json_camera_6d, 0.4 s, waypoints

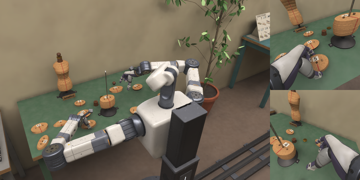R -76 -37 1634, -38 85 36, -58 -52 63, 61, tips 15 -5 125, 15 98 126, 6 43 74, -10 40 66, -21 39 60. L -317 227 1535, 35 60 72, 47 56 -68, 47, tips 15 -4 125, 15 -88 125, 6 -44 74, -10 -41 66, -22 -39 59. Base. Camera 1889, 1 -81 -59
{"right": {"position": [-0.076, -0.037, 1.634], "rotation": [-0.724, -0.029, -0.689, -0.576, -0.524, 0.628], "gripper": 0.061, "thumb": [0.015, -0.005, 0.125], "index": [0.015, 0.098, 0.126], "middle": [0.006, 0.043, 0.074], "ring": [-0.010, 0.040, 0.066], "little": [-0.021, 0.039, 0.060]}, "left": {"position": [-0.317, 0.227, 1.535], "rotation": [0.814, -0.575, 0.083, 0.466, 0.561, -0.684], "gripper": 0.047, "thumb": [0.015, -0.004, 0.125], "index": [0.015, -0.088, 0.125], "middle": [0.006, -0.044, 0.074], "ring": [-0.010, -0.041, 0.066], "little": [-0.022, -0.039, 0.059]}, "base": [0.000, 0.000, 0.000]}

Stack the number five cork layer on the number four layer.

{"right": {"position": [-0.076, -0.038, 1.634], "rotation": [-0.724, -0.029, -0.689, -0.576, -0.524, 0.628], "gripper": 0.061, "thumb": [0.015, -0.005, 0.125], "index": [0.015, 0.097, 0.126], "middle": [0.006, 0.043, 0.074], "ring": [-0.010, 0.040, 0.066], "little": [-0.021, 0.039, 0.060]}, "left": {"position": [-0.316, 0.214, 1.525], "rotation": [0.813, -0.576, 0.085, 0.468, 0.561, -0.683], "gripper": 0.030, "thumb": [0.016, -0.020, 0.124], "index": [0.016, -0.073, 0.125], "middle": [0.006, -0.044, 0.069], "ring": [-0.010, -0.040, 0.060], "little": [-0.020, -0.040, 0.055]}, "base": [0.000, 0.000, 0.000]}
